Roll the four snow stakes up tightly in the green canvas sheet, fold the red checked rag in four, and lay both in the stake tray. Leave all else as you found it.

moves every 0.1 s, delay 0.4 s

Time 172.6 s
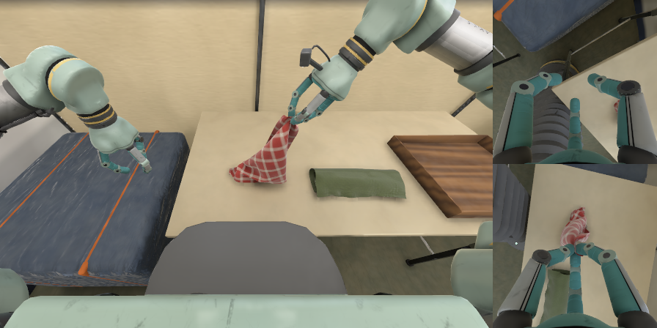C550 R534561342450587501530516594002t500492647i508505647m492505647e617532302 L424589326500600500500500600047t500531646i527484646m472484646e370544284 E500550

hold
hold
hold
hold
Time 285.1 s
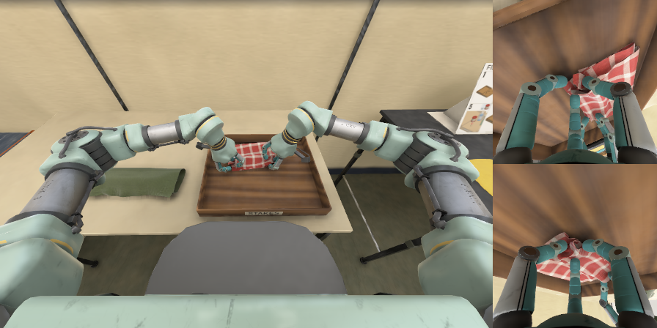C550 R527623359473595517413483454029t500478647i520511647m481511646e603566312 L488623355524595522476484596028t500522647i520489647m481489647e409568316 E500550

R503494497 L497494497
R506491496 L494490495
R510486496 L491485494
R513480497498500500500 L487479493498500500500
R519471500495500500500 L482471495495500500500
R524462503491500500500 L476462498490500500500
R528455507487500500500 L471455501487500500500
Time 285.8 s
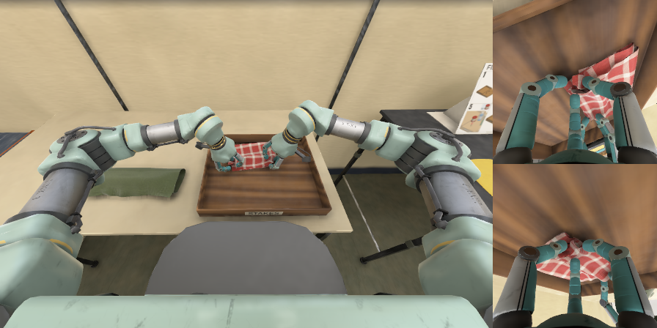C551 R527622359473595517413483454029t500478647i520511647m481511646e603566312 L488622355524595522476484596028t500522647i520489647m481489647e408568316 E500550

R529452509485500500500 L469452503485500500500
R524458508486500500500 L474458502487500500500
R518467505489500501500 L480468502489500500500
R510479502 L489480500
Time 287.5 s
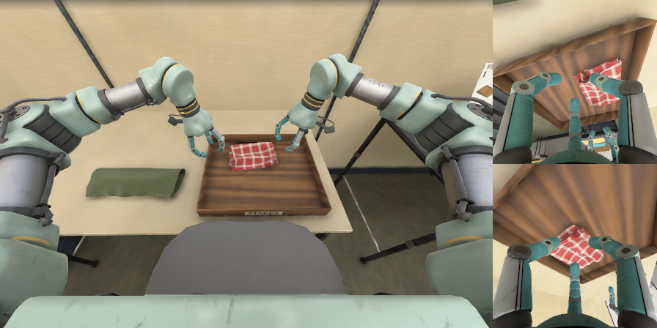C551 R537600361474596497416475452059t500462647i532518647m468518647e603549313 L470600354521598502478503597058t500538647i532482647m469482647e399550313 E500550

R425488485507461492500t500494499 L431485493500510511500t500507500
R426488485507461492500t500498500m498501500 L441487494500509510500i502499500
R427488485507462492500 L459490495500507507500
R431488485506464493500 L476493497
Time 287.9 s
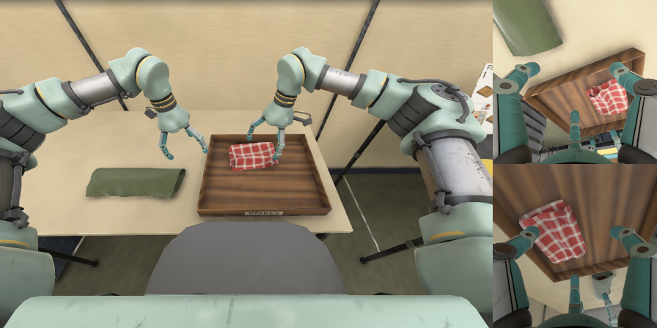C551 R519597357483598494436484425124t500430647i561535647m439535647e587543321 L450596352511599500488501599123t500569647i560465647m440465647e390543306 E500550

R443490487505470494500 L489496498
R457492490504477496500
R474495494503485497500
L501498499
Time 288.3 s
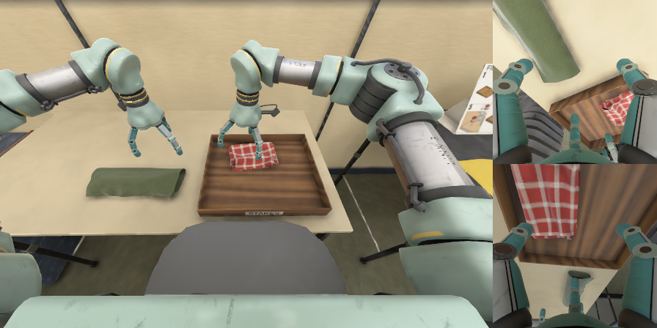C550 R494594353494600497474496403135t500424647i565538646m434538647e559534326 L429592351501600500499500600136t500576647i566462647m434462647e382537297 E500550

hold
hold
hold
hold
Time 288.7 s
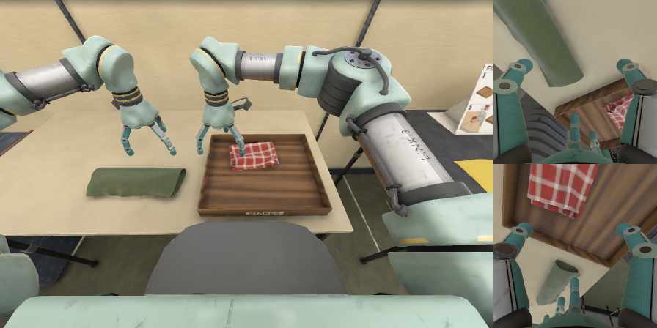C550 R482592351500600500497500400135t500424647i565538646m434538647e548532325 L428591350500600500500500600136t500576647i566462647m434462647e382537297 E500550

hold
hold
R502499498 L502498499
hold
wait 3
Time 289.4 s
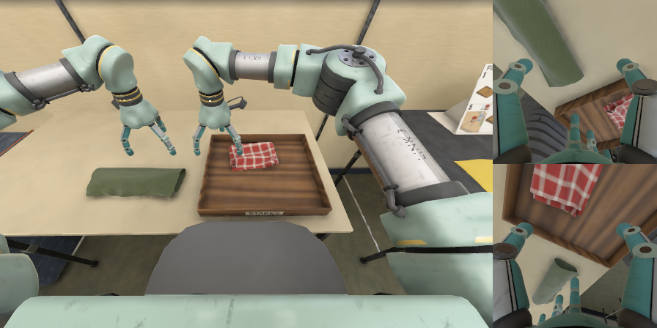C550 R480592351500600501500501400135t500424647i565538646m434538647e546531324 L427591350500600500500500600136t500576647i566462647m434462647e382537297 E500550

hold
B500506500
B501517500
B501531500
B502543500
B502553501
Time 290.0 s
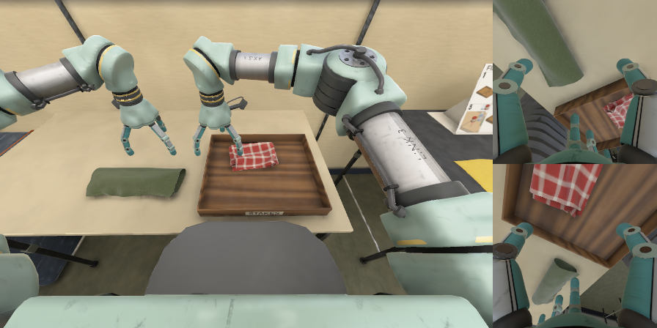C550 R480592350500600501500501400135t500424647i565538646m434538647e546531324 L428591351500600500500500600136t500576647i566462647m434462647e381537297 E500550

L497500498 B502559501
B502560501
L502498498 B502558500
B502553500
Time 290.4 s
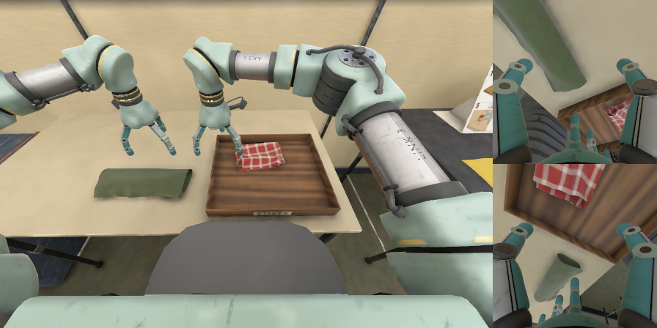C550 R479591351500600500500500400135t500424647i565538646m434538647e544531324 L427591351500600500500500600136t500576647i566462647m434462647e380537297 E500550

B502546500
B501536500
B501523500
hold
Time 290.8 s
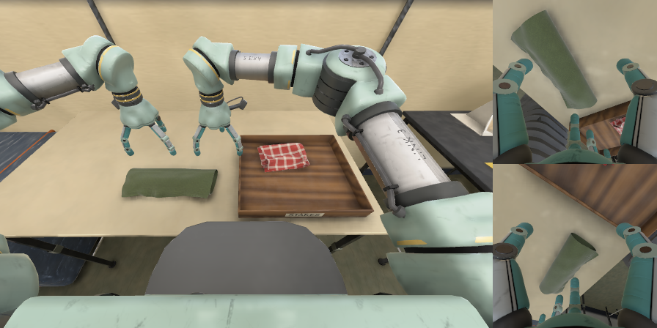C550 R481592350500600501500501400135t500424647i565538646m434538647e545531324 L428592350500600500500500600136t500576647i566462647m434462647e380537297 E500550

hold
hold
hold
hold
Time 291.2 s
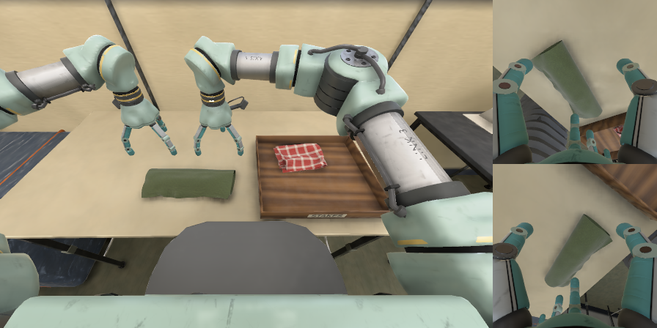C551 R481592350501600500500500400135t500424647i565538646m434538647e549531324 L429592350501600500500500600136t500576647i566462647m434462647e384537297 E500550

hold
hold
hold
hold
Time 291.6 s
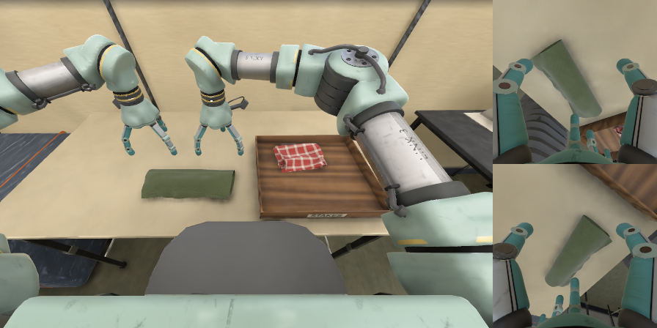C551 R480591351500600501500501400135t500424647i565538646m434538647e546531324 L428591350500600500500500600136t500576647i566462647m434462647e381537297 E500550

hold
hold
hold
R498503492 L501504492
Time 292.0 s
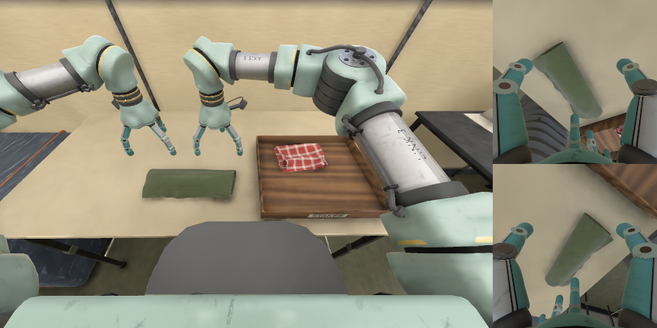C550 R481592350500600500500500400135t500424647i565538646m434538647e547531324 L428591350500600500500500600136t500576647i566462647m434462647e382537297 E500550

R494508485 L502510484
R488518471500501500500 L503521469500501500500
R481527460 L503530458
R478535454 L502538454500502500500
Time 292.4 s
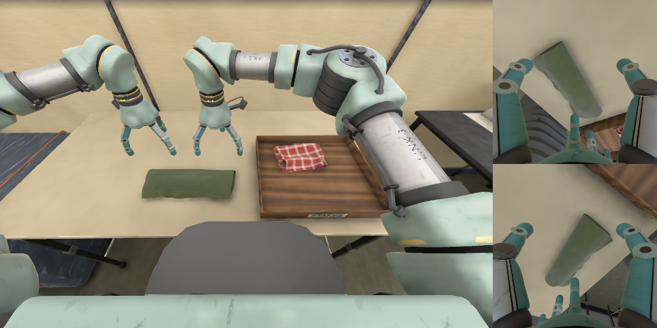C550 R480592350500600501500501400135t500424647i565538646m434538647e546531324 L428591350500600500500500600136t500576647i566462647m434462647e382537297 E500550

R478539455500501500500 L502540457
R484535465 L502535468
R490529476 L502526480
R496518487
